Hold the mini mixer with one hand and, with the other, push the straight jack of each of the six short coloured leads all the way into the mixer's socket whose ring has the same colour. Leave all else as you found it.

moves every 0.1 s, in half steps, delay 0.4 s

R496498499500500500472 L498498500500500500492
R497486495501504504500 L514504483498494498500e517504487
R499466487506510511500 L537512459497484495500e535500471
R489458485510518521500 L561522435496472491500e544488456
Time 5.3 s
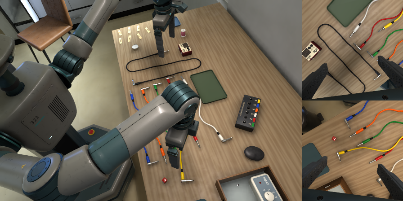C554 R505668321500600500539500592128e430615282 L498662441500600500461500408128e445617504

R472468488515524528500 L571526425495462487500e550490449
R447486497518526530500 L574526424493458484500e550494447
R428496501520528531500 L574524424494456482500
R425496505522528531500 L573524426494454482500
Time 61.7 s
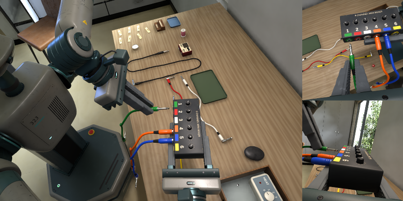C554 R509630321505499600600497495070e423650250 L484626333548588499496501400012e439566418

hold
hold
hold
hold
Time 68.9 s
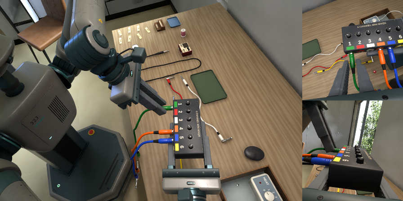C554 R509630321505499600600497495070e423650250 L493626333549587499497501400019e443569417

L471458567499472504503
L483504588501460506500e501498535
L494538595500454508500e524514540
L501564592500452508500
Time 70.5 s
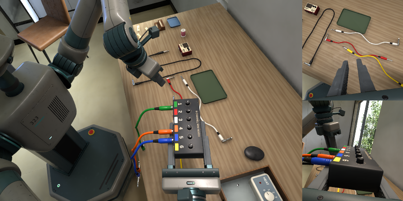C554 R509630321505499600600497495070e423650250 L491650378525593527573500432022e453577442

L523600525493454503500e558566508
L524602521493454503500
L523602519494454501500
L521600517494454501500
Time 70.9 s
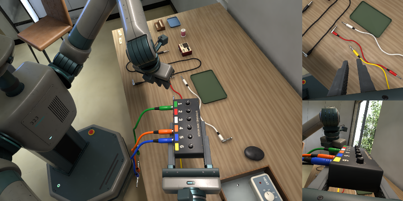C554 R509630321505499600600497495070e423650250 L494667386515594530589500455022e461585446

R496496501 L519600516492454500500
L514596511494460501500
L509586508494468499500
L503556503
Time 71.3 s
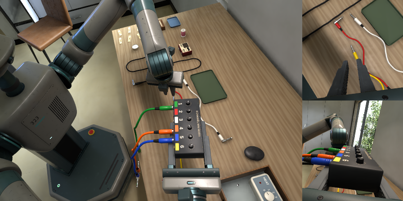C554 R509630322505499600600497495070e423650250 L499685390505595529598501482022e469595447

hold
hold
hold
hold
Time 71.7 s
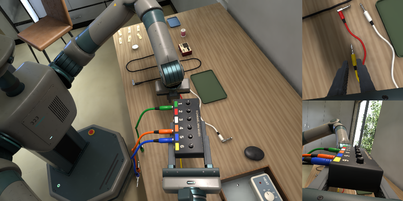C554 R509630322505499600600497495070e422650250 L501701391499596527600501503022e474603448

hold
hold
hold
L496498499
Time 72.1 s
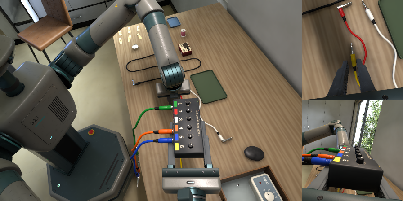C554 R509630322505499600600497495070e422650250 L501702391499596526600500504022e474604448

L497498497500498500500
hold
L498498500
hold
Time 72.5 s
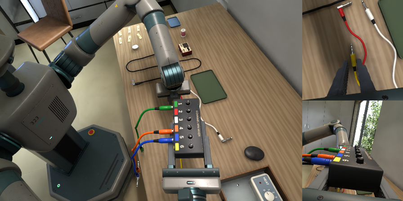C554 R509630322505499600600497495070e423650250 L501701391499597526600500503022e474604448

hold
hold
L500510502
L503522503498502500500
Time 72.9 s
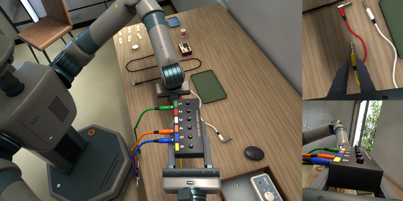C554 R509630322505499600600497495070e423650250 L501702391499597526600500504022e474604448

L503530505
L502530502
L498526502e517528497
L496522499e516530499
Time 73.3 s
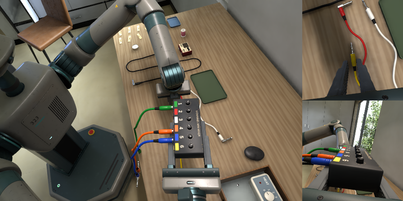C554 R509630322505499600600497495070e423650250 L501703391499597526600500504022e475605448

L498512500e513524499
Le507514497
hold
L498500500500500500479
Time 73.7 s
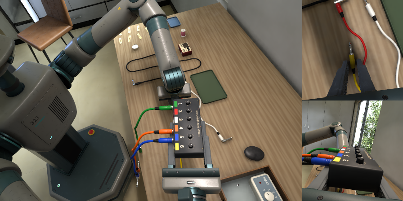C554 R509630322505499600600497495070e422650250 L502708391499597526600500503022e477609448

hold
hold
hold
hold
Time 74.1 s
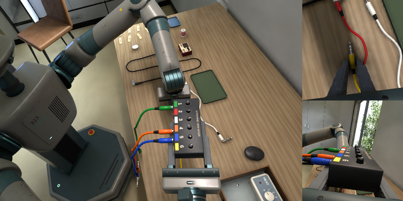C554 R509630322505499600600497495070e423650250 L502709391499597525600500503012e477610449

hold
L498464498
L497426495
L498388491500504498500
L498372489500508498500
L498366489502518500500e469446493
L501364488502530500500e469448493
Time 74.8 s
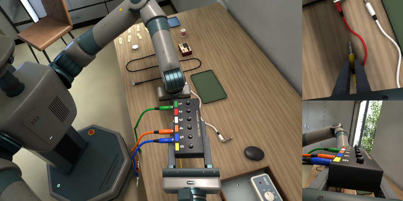C554 R509631322505499600600497495070e423650250 L502704391499597525600500503012e476608449

L501364488502538500500e469450491
L501364488502542500500e471456494
L501364488502542500500e470458489
L499364487502542500500e470462487
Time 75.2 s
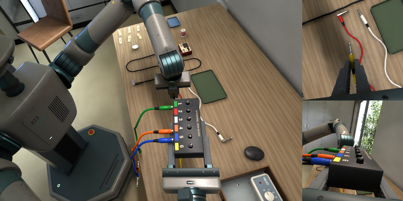C554 R509630322505499600600497495070e422650250 L502679389502597525600500490012e470598450

L497366485500542498500e471462484
L494366480500542498500e472462480
L487368475500542498500e473462472
L480370469502542500500e473462464
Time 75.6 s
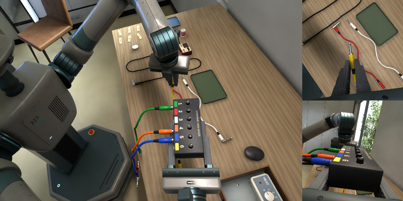C554 R509630322505499600600497495070e423650250 L502655387509597524594500465012e464590449

L466378458502542500500e468458456
L454390447502542498500e454446449
L435414429500542498500e452448445
L424438414500542498500e460458440
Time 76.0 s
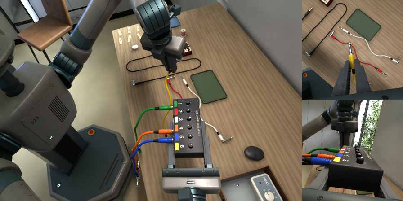C554 R509630322505499600600497495070e423650250 L500632382515597521582500442012e459583446

L426460398500542500500e476474429
L434472388500542500500e485484419
L446478378500542502500e491492408
L455480374500542500500e493498400
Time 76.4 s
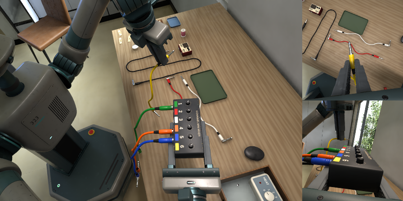C554 R509630322505499600600497495070e423650250 L490618369521596518564500423012e450574437

L464482370498542500500e494502392
L469482369498542500500e493508390
L475486368498542500500e490514385
L479488367498542498500e488520383
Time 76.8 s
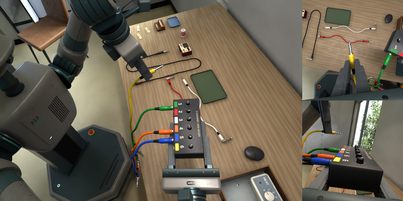C554 R509630322505499600600497495070e423650250 L482614350524596513545501411012e447571422

L486498366498542498500e489528381
L491510369498542498500e490536383
L504536386498536498500e500542402
L515558409498528498500e514546427
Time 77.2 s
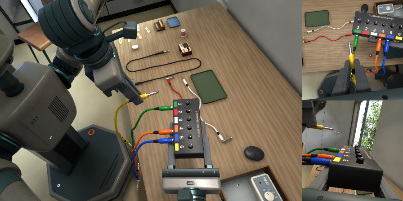C554 R509630321505499600600497495070e423650250 L477612327526596506521501402012e445573402

L526574444498518500500e530542464
L528572475
L521550496
hold
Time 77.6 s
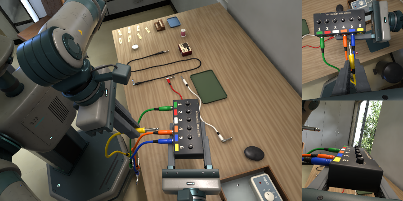C554 R509630321505499600600497495070e423650250 L478619304528596500497501400012e444579385

hold
hold
hold
hold
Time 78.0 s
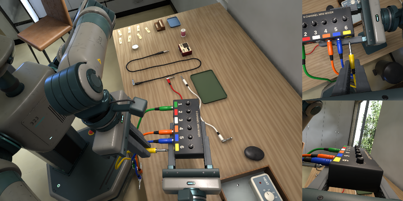C554 R509630322505499600600497495070e423650250 L482627302528596499495500400012e449583384

hold
L497498505
L498498508
hold
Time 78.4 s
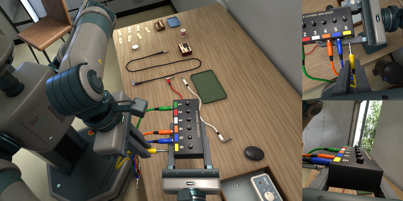C554 R509630321505499600600497495070e422650250 L482627302528596499495500400012e449583384

hold
hold
hold
hold
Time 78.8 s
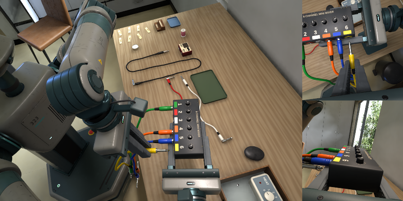C554 R509630321505499600600497495070e423650250 L482627302528596499495500400012e449583385

hold
hold
hold
hold
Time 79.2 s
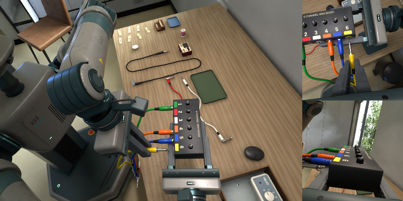C554 R509630321505499600600497495070e423650250 L482627302528596499495500400012e449583385

hold
hold
hold
hold
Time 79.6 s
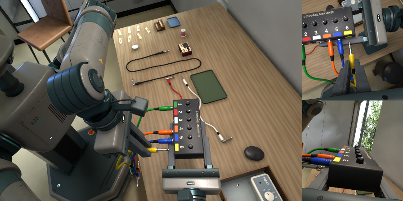C554 R509630321505499600600497495070e423650250 L482627302528596499495500400012e449583385

hold
hold
hold
hold
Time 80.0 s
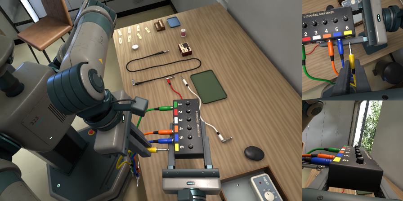C554 R509630321505499600600497495070e423650250 L482627302528596499495500400012e449583385

L503498503500498500500
L510498502
L514498501
L516498501
L516498501
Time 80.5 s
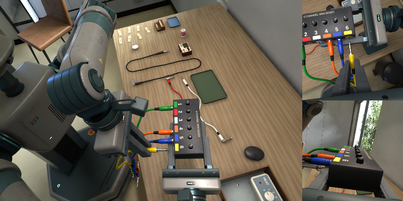C554 R509630321505499600600497495070e423650250 L482627302528596499495500400012e449583385

L516498501
L512498503500498498500
hold
hold
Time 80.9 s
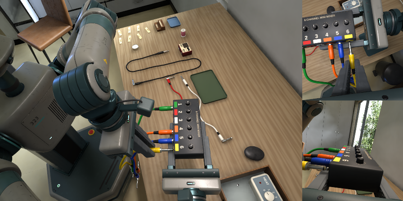C554 R509630321505499600600497495070e423650250 L485627302527596499495500400012e450584384

hold
hold
hold
hold
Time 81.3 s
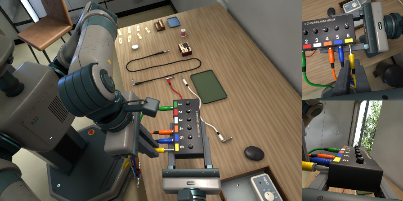C554 R509630321505499600600497495070e423650250 L487627302528596500496501400012e450585383

L505498503
L512496503
L520496504
L524498503500498498500
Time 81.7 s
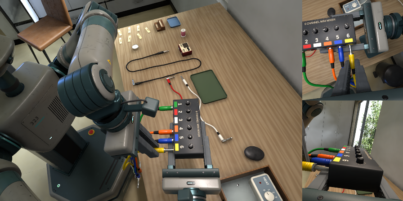C554 R509630321505499600600497495070e423650250 L487627302528596499496501400012e450585383

L524498503
L522498503499496496500
L525496505
L529496506
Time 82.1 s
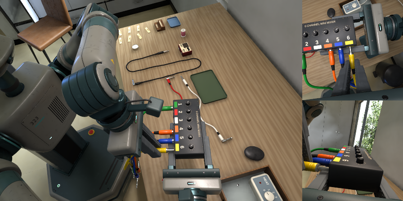C554 R509630321504499600600498496070e423650251 L489627302527596499496501400012e450586382

L529496506
L525498505
L522498505
hold
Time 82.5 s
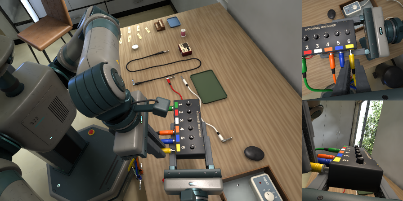C554 R509630321504499600600498496070e424649252 L492627301528596499497500400012e451587381

hold
hold
hold
hold
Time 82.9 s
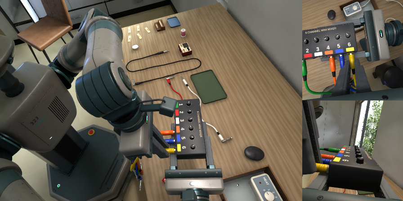C554 R510631321503499600600499497070e424649253 L493627301527596500497500400012e451588379

L507498508499500496500
L496498507501502496500
L488498508e499494506
L485498505500502498510e497494503
L487498505500502500507e498498502
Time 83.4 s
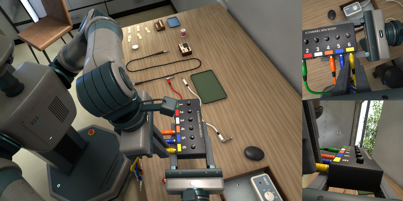C554 R510631321502499600600499498070e424649253 L493627301527596500497500400012e451588379

hold
hold
L497492505
L491462504
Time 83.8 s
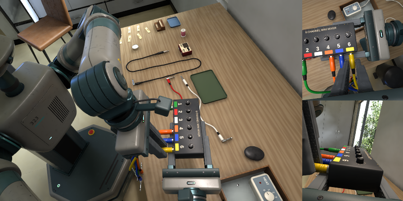C554 R509630321505499600600497495070e422650250 L491627302528596499495500400018e451586381

L484426507500500500500
L476396515500508498500
L474386527501518496503
L483388550499526494500e471462520
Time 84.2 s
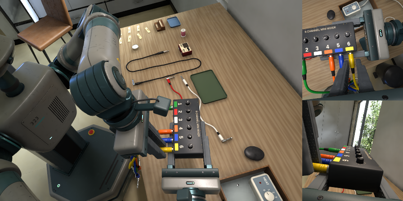C554 R509630321505500600600497495070e422650250 L491624302527596499495500400019e450586381

L499398571499528494500e486460548
L523426593499530496500e515468585
L541458607499530496500e542480611
L553494614499530496500e561494636
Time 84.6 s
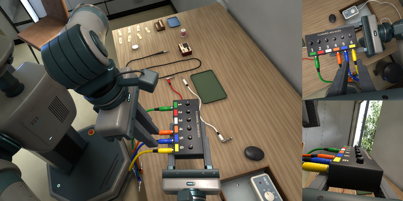C554 R509630321505499600600497495070e423650250 L487605307529596496484501401022e443581380

L555522614499530496500e567510645
L553544607497530495500e568524643
L550560601497530495500e566538639
L545574596497530497500e563550634
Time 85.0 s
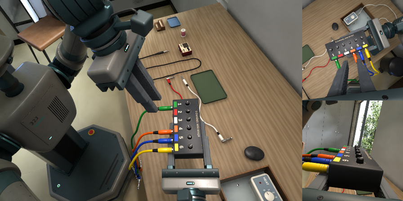C554 R509630321505499600600497495070e423650250 L493598322531595490469501405022e448576399

L540586592498530498500e558560629
L535596585498530498500e554568622
L532602578498530498500e549576615
L530608570497530497500e545582606
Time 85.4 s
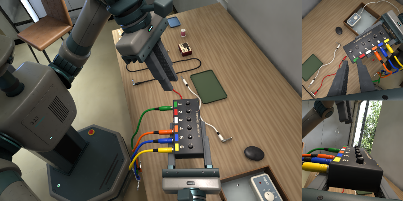C554 R509630322505499600600497495070e422650250 L503607340532593483452500413022e459581425

L528614561497530497500e539586596
L525622546497528497500e536588581
L523626534497528497500e535588567
L521630519497530497500e534588552
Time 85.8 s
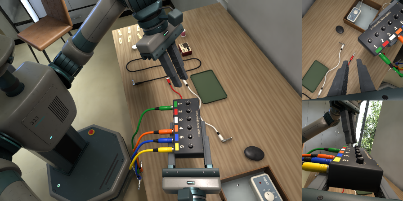C554 R509630322505499600600497495070e422650250 L510628356529592475435500424022e467593447

L517632506497530497500e530584541
L514634493497530497500e529582527
L512632482497530497500e530580515
L510630473495530497500e530576502
